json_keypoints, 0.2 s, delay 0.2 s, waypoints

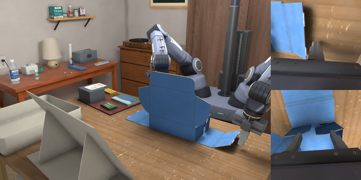R 528 -109 82, -1 -1 -100, -100 1 1, 75. L 537 286 34, 0 -19 -98, 1 98 -19, 0. Base. Camera 1479 532 570, -72 -61 -33, -64 77 -1
{"right": {"points": [529.2, -108.4, 201.6, 575.8, -109.4, 81.3, 481.0, -108.7, 81.9]}, "left": {"points": [537.3, 308.7, 152.2, 537.0, 295.6, 32.5, 536.8, 276.0, 36.3]}, "base": [0.0, 0.0, 0.000]}

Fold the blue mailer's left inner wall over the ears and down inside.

{"right": {"points": [529.7, -108.2, 201.1, 576.8, -109.3, 80.7, 480.8, -108.6, 81.5]}, "left": {"points": [537.6, 308.9, 151.9, 537.2, 295.8, 32.2, 537.0, 276.2, 36.0]}, "base": [0.0, -0.1, 0.000]}
